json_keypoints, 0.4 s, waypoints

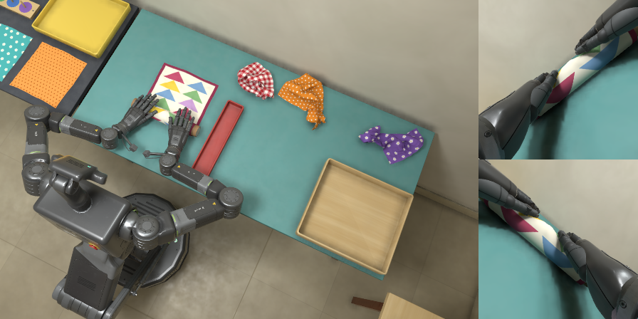R 510 -75 -5, 50 11 -86, 84 19 51, 30, tips 55 104 74, 27 143 97, 4 154 102, -17 145 98, -40 123 85. L 510 88 -12, 51 -11 -85, -83 17 -52, 28, tips 55 -105 73, 27 -143 96, 4 -153 102, -18 -145 98, -40 -123 85. Base. Camera 71 -559 1626, 25 11 -96, 43 -90 1
{"right": {"points": [450.1, -89.0, 98.0, 489.3, -79.9, -17.7, 531.1, -70.6, 7.9], "thumb": [55.4, 103.6, 74.4], "index": [26.9, 143.1, 97.1], "middle": [4.3, 153.8, 101.7], "ring": [-17.5, 144.6, 97.6], "little": [-40.1, 122.6, 85.1]}, "left": {"points": [448.3, 101.6, 90.6, 489.5, 92.0, -24.3, 530.0, 83.9, 1.2], "thumb": [55.4, -104.8, 72.9], "index": [26.8, -143.5, 96.4], "middle": [4.1, -153.2, 101.9], "ring": [-17.8, -144.6, 97.8], "little": [-39.7, -122.7, 84.7]}, "base": [0.0, 0.0, 0.000]}

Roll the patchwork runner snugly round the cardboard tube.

{"right": {"points": [464.9, -88.2, 96.5, 504.6, -79.9, -19.2, 546.7, -70.6, 6.8], "thumb": [55.7, 103.5, 74.5], "index": [27.0, 143.3, 97.0], "middle": [4.4, 153.2, 102.1], "ring": [-17.5, 143.7, 98.3], "little": [-40.2, 122.3, 85.5]}, "left": {"points": [464.7, 100.4, 89.1, 503.6, 92.5, -26.9, 546.3, 84.4, -1.1], "thumb": [56.3, -102.8, 75.9], "middle": [4.0, -153.3, 101.8], "ring": [-17.6, -143.7, 98.3], "little": [-39.5, -122.5, 85.7]}, "base": [0.0, -0.2, 0.000]}
